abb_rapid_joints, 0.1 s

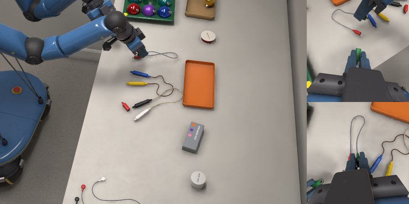R joints -17 49 74 11 -95 -19, 727 24 68, 39 32 -86, 64 -77 0, 12. L joints -9 18 123 12 -94 -23, 603 92 67, 67 -30 -68, -54 -83 -16, 13. Torso joints 467. Camera 949 -1211 1398, -8 60 -79, 97 22 7
T_ROB_R: MoveAbsJ [-16.7,49.0,73.8,11.2,-94.5,-19.5], vmax, fine, tool0;
T_ROB_R: g_MoveTo 11.9;
T_ROB_L: MoveAbsJ [-8.6,18.0,122.5,11.6,-94.3,-22.7], vmax, fine, tool0;
T_ROB_L: g_MoveTo 12.9;
Set_torso [466.8];

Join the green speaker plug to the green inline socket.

T_ROB_R: MoveAbsJ [-16.6,49.0,73.8,11.3,-94.5,-19.5], vmax, fine, tool0;
T_ROB_R: g_MoveTo 0.1;
T_ROB_L: MoveAbsJ [-6.9,16.8,123.2,14.0,-91.5,-26.9], vmax, fine, tool0;
T_ROB_L: g_MoveTo 0.0;
